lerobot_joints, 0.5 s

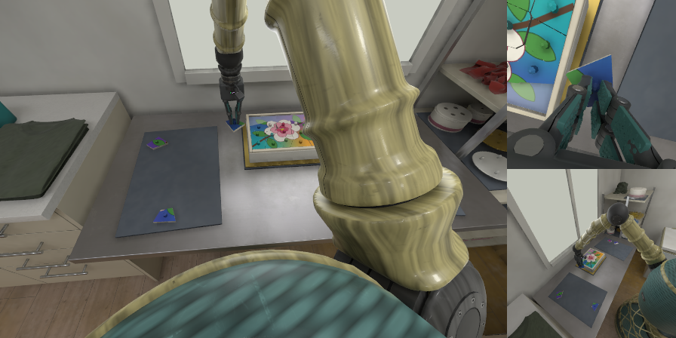R joints 140 0 -13 103 14 -39 2, 740 -335 927, 0 0 -100, 40 92 0, 12. Torso joints 586. Base. Head -32 50. Camera 116 -40 1430, 55 -34 -77, -52 -85 0
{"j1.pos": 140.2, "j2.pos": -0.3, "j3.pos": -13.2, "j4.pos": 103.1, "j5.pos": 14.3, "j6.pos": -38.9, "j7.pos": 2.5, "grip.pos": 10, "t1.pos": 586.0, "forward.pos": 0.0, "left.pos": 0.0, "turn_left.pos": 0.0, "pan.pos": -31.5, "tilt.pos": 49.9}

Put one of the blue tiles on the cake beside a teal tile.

{"j1.pos": 134.3, "j2.pos": 3.0, "j3.pos": -22.2, "j4.pos": 95.0, "j5.pos": 20.1, "j6.pos": -42.4, "j7.pos": 16.4, "grip.pos": 8, "t1.pos": 585.8, "forward.pos": 0.0, "left.pos": 0.0, "turn_left.pos": 0.0, "pan.pos": -31.5, "tilt.pos": 49.9}
